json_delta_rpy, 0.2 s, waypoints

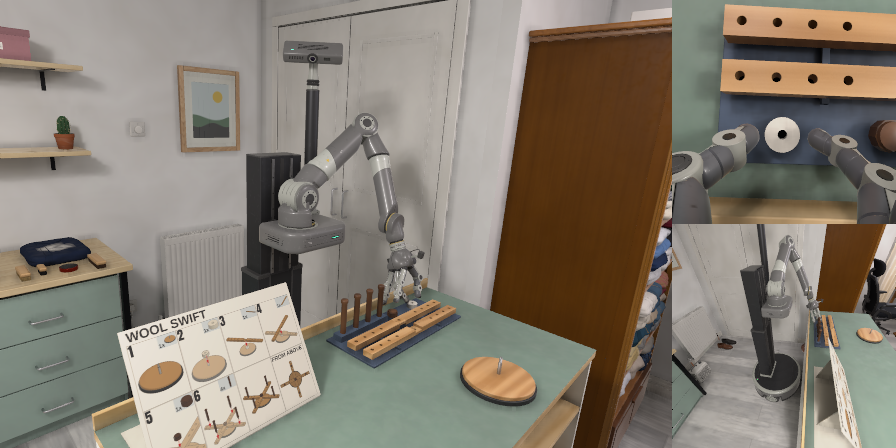R 408 268 55, 44 -1 -90, 0 -100 1, 48, tips 0 -37 176, 30 124 158, 0 34 178, -30 123 159. Base. Camera 1265 -997 710, -69 68 -25, 70 72 4

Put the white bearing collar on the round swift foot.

{"arm": {"position": {"x": 1.5, "y": -0.4, "z": -15.5}, "rotation": {"roll": 0.4, "pitch": -0.1, "yaw": 0.1}, "grip": 0.32, "thumb": {"thumb_x": 0.0, "thumb_y": -0.4, "thumb_z": 0.2}, "index": {"index_x": 0.0, "index_y": 0.8, "index_z": -0.2}, "middle": {"middle_x": 0.0, "middle_y": 0.9, "middle_z": 0.3}, "ring": {"ring_x": 0.0, "ring_y": 2.2, "ring_z": -2.2}}, "base": {"forward": 0.2, "left": 0.0, "turn_left": 0.0}}
